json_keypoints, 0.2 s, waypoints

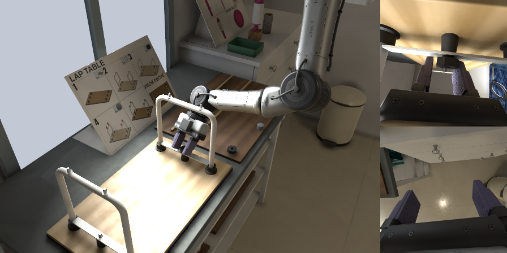R 200 -378 220, 42 6 -91, 14 -99 0, 94. L 263 546 72, 5 66 -75, -100 9 1, 36. Base. Camera -225 1188 760, 46 -65 -60, -81 -58 1
{"right": {"points": [149.7, -385.3, 328.3, 191.8, -321.4, 219.7, 208.2, -434.2, 219.6]}, "left": {"points": [256.7, 467.5, 162.1, 234.5, 548.6, 72.0, 290.8, 543.8, 71.5]}, "base": [0.0, 0.0, 0.000]}

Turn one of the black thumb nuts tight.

{"right": {"points": [150.4, -385.1, 328.5, 192.6, -321.3, 219.9, 209.0, -434.1, 219.8]}, "left": {"points": [251.7, 475.2, 162.9, 230.4, 556.5, 72.8, 285.9, 551.6, 72.6]}, "base": [0.1, 0.0, 0.000]}
